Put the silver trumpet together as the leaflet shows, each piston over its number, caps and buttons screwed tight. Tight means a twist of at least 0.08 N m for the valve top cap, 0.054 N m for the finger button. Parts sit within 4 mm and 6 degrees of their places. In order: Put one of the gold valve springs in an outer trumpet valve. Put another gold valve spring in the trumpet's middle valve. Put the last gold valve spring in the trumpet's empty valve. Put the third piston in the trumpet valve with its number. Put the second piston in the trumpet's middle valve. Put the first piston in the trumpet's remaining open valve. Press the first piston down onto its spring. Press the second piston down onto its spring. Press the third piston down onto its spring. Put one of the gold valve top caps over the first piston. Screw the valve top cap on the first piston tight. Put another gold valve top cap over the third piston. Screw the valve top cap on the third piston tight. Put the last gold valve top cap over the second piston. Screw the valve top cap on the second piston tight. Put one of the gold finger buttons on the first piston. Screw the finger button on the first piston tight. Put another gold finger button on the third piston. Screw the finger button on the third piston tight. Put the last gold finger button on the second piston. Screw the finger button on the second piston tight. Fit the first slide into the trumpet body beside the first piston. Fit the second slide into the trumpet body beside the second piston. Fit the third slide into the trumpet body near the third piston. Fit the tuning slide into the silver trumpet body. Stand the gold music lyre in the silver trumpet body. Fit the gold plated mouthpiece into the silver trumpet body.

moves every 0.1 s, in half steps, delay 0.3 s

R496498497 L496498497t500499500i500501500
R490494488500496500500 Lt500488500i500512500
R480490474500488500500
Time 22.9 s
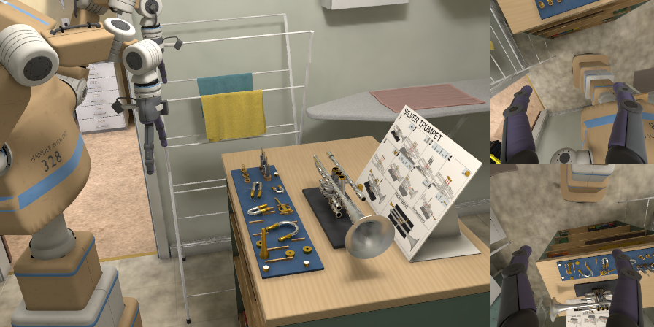C526 R445622509500600500506500600126t500426646i500574647e396552478 L434607599500600500493500400126t500575646i500426647e386542629

R465484456500480500500 Lt500490500i500511500
R453478439500472500500 Lt500493500i500511500
R445474430500466500500 Lt500494500i500511500
R442472425500464500500 Lt500495500i500511500
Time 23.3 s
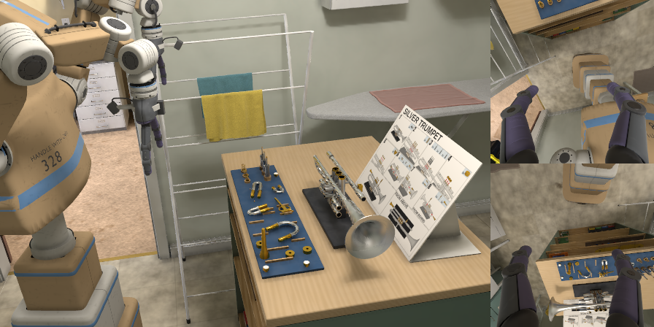C526 R440620502500600500496500600126t500426646i500574647e393549471 L434607599500600500493500400105t500561646i500439647e386542629

R443472426500464502500 L498498500t500494500i500511500
R443472426500464502500 Lt500493500i500511500
R446476432500468502500 Lt500492500i500511500
R451478439498470502500e442488470 Lt500492500i500511500
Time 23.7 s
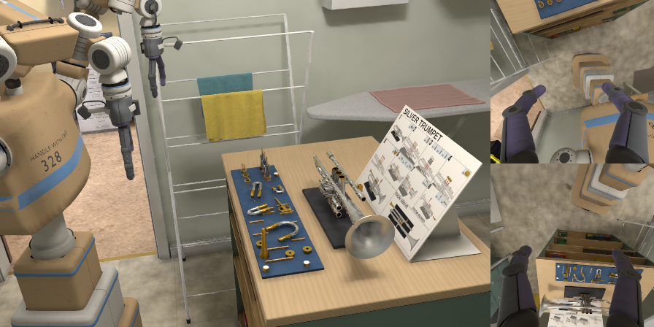C526 R430615488501600500472500596126t500426646i500574647e382544456 L434607599500600500493500400087t500555647i500452647e386542629

R462480451498476502500 Lt500492500i500512500
R473486469500484502500 Lt500492500i500512500
R484492485500492500500 Lt500493500i500512500
R493496495 Lt500489500i500513500
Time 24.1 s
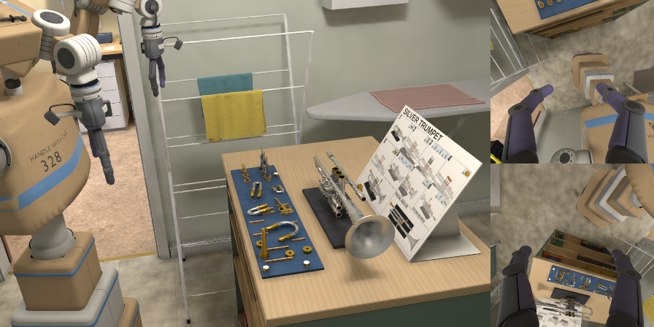C526 R420610475500600501451500587126t500426646i500574647e369542447 L434607599500600500494500400060t500543647i500467647e386542629

Lt500488500i500506500
Lt500487499i500506499
Lt500487499
Lt500496499i500509498
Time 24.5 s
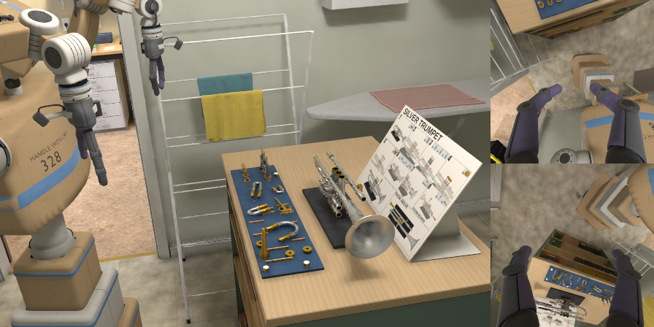C526 R419610473500600501449500586126t500426646i500574647e367542446 L434607599500600500493500400037t500532647i500479647e387542629

L496496501t500489496i500522492
R496496499 L494496501t500496499i500504499
Lt500488497i500510496
R496496501 Lt500502502i500488504
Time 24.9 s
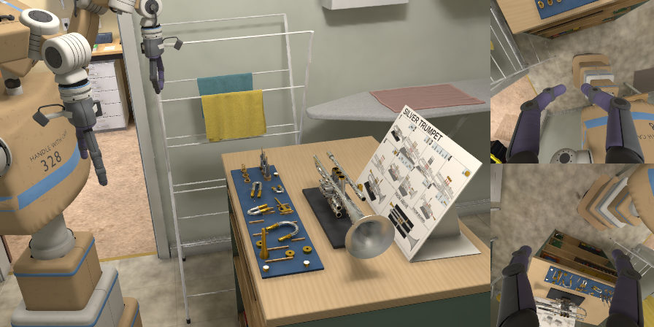C526 R419610473500600500449500586126t500426646i500574647e367542446 L434607599500600500493500400015t500521645i500489644e386542629

hold
hold
R498496500 L498496500t500502501
R498490500e510496502 L498490500
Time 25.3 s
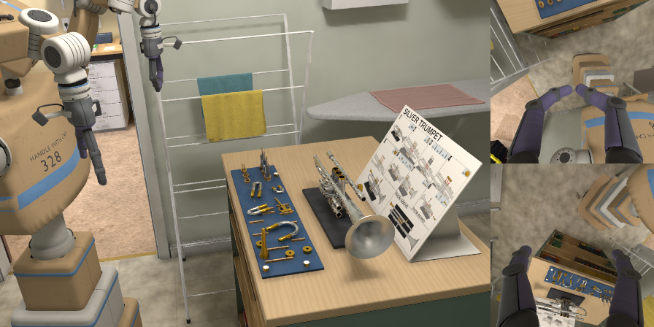C526 R418609473500600500449500586126t500426646i500574647e367542446 L434607599500600500494500400014t500517645i500487645e386542629

R498482502e517490497 L496480501e504486499
R498472502e519482493 L496470501i500499500e508476501
R496462499e519472493 L498462500e508466499
R496452499e519466497 L498454500e505460495
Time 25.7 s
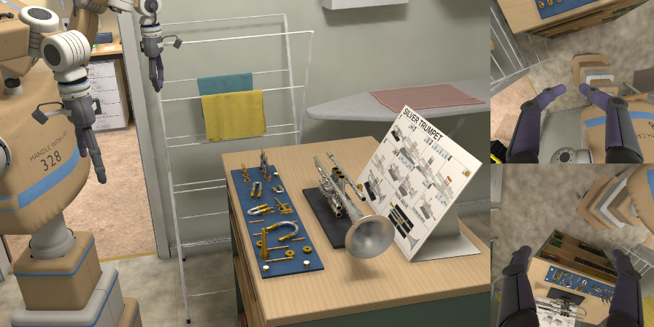C526 R418607473500600500449500586126t500426646i500574647e368541446 L434605599500600500494500400020t500519646i500482646e386541629

R498444500e515462505 L498444500e500456488
R498450502e511460506 L498448502e502458490
R498454502e507458505 L496456501e503458496
R496458501e506460503 L496460499e504460499
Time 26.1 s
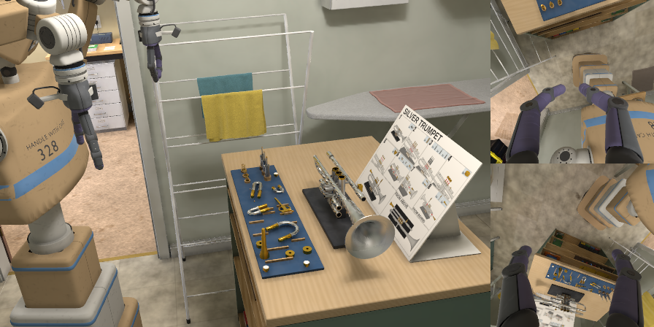C526 R418596473500600501449500586126t500426646i500574647e371534444 L434593599500600500494500400021t500519646i500482646e386533628

R498458502e505460505 L498458500e503460496
R498460500e506460503 L498458500e502460498
R498458500e504458503 L498456502e502460498
R496456499e503458505 L496456501e503460496
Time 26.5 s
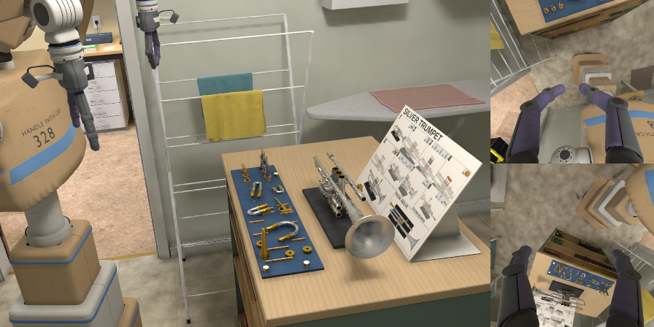C526 R418587473500600500449500586126t500426646i500574647e371525445 L434585599500600500494500400021t500519646i500482646e386524628

R496456501e503458505 L496456499e503460496
R496460501e506460501 L496460499e504462501
R498458502e506460503 L498460502e504460499
R498458500e505460505 L498458502e502460498
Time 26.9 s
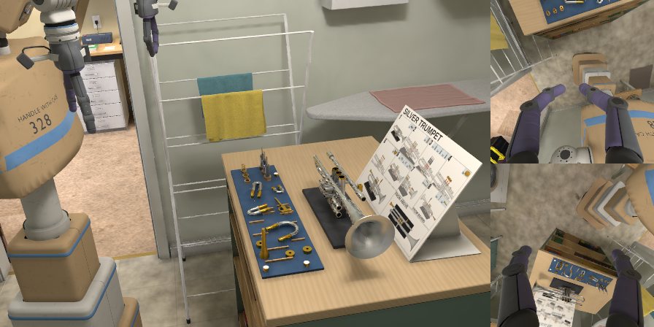C526 R418580473500600500449500586126t500426646i500574647e371516445 L434577599500600500493500400021t500519646i500482646e386515628

R498458500e503458505 L498458500e503460496
R496456499e503458505 L498456500e503458496
R496456501e504458503 L496458501e503460496
R498458502e506460503 L496458501e504460501
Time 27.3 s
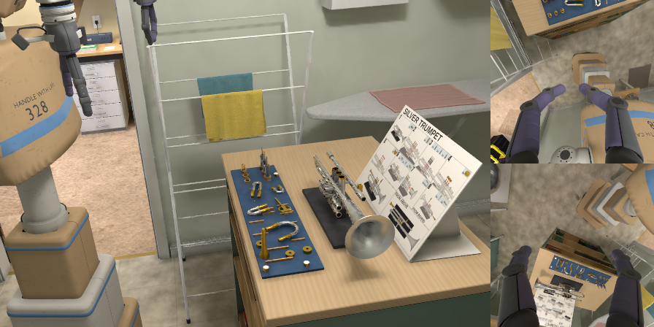C526 R419571473500600500449500586126t500426646i500574647e371508445 L434568599500600500494500400021t500519646i500482646e386506628

R498462502e506462503 L498460502e504462499
R498462502e506462501 L498460500e504462499
R496466499e507462497 L498466500e507464505
R496476499e507470495 L496476501e509472510
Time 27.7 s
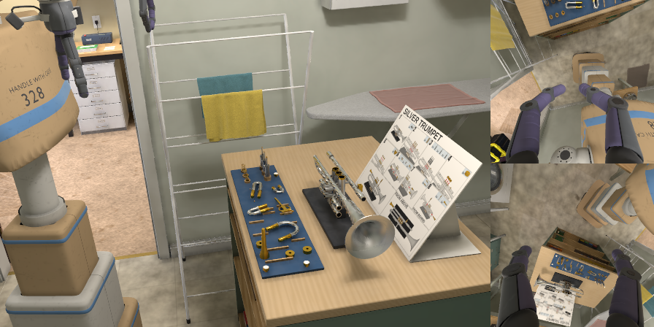C526 R418562473500600500449500586126t500426646i500574647e371499445 L434560599500600500493500400021t500519646i500482646e386497628

R496486501500500500500e506484499 L496488501e505486505
hold
hold
hold
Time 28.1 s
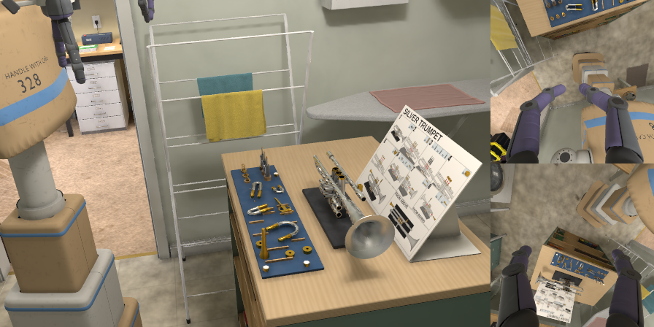C526 R418558473500600500449500586126t500426646i500574647e372493443 L434555599500600500493500400021t500519646i500482646e387491629

hold
hold
B504498498
B509496494
B514493490
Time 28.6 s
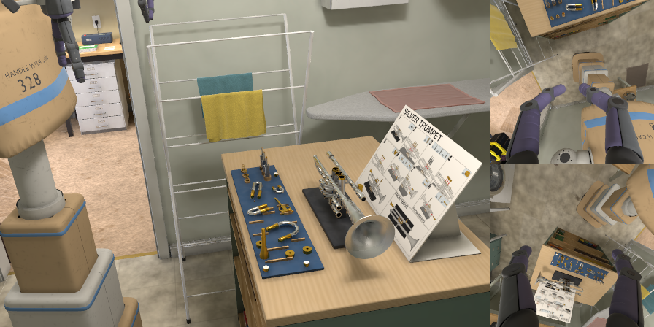C526 R418557473500600500449500586126t500426646i500574647e371493444 L434555599500600500493500400021t500519646i500482646e387491629

B519491486
B525489483
R499498496 B529486480
B533484477
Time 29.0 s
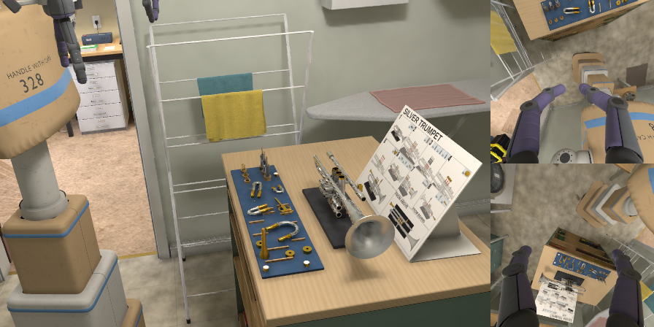C526 R423557468500600500452500588126t500426646i500574647e375493440 L442555593500600500490500400021t500519646i500482646e395491625

B536483475
B540481472
B541480471
B544478470
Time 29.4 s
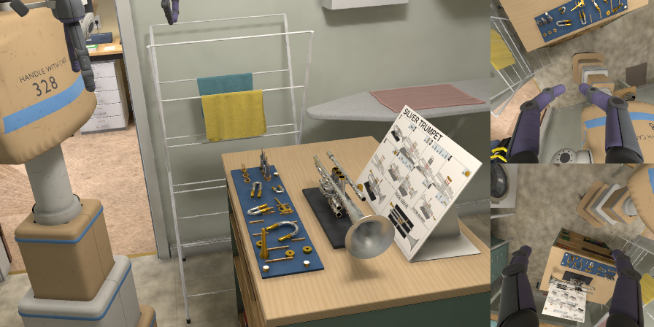C526 R430557456500600500457500590126t500426646i500574647e381493431 L457555580500600500484500401021t500519646i500482646e414491614

B545478469
B544478469
B544479469
B543479470
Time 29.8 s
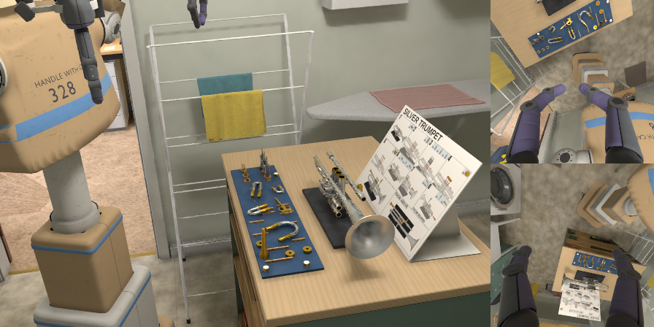C526 R440557438500600500465500594126t500426646i500574647e388493418 L478555559500600500475500403021t500519646i500482646e438491597

B541480471
L498498500 B538482474
B537483475
B532484478
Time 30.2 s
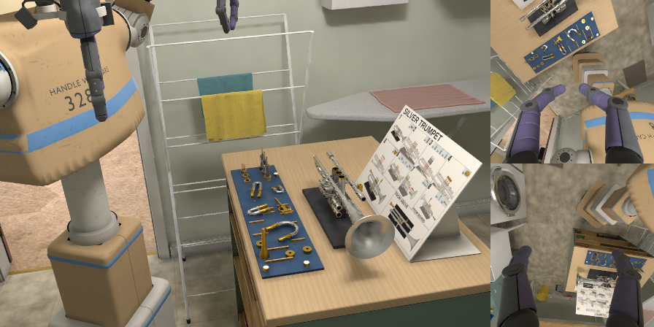C526 R448557418500600500475500597126t500426646i500574647e394493404 L499555534500600500466500406021t500519646i500482646e460491579

B527487481
B523489484
B519491487
B513494491
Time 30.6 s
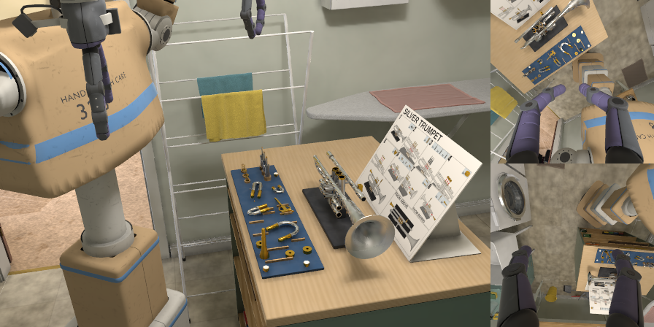C526 R453558405500600501481499598126t500426646i500574647e398493394 L510555519500600500460500408021t500519646i500482646e475491563

B507497495
hold
hold
hold
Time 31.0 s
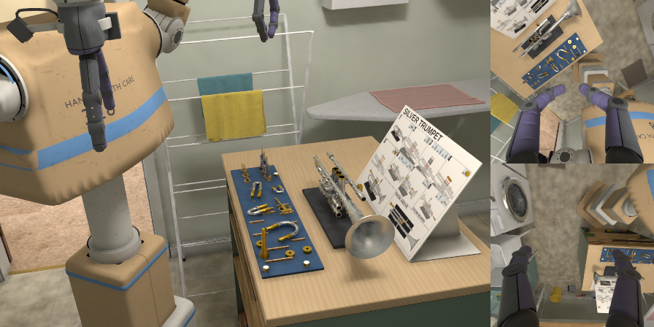C526 R454557399500600501484500599126t500426646i500574647e399493389 L515555511500600500458500409021t500519646i500482646e482491556

hold
hold
hold
hold
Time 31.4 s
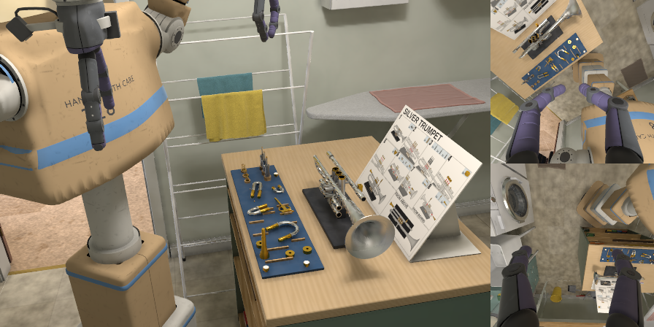C526 R454557400500600500484500599126t500426646i500574647e400493389 L514555511500600500458500409021t500519646i500482646e482491556

hold
E501501
E509513
E524537
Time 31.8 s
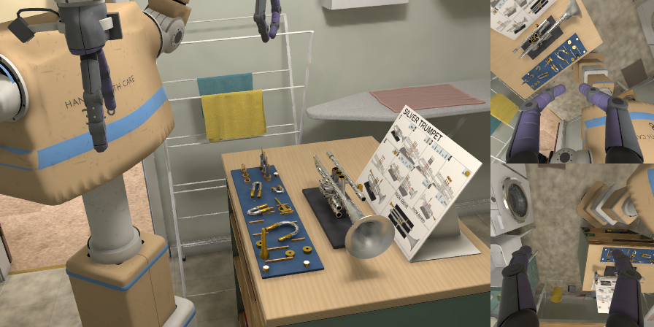C526 R454557399500600500484500599126t500426646i500574647e400493389 L515555511500600500458500409021t500519646i500482646e482491556

E539559
E543565
E532548
hold
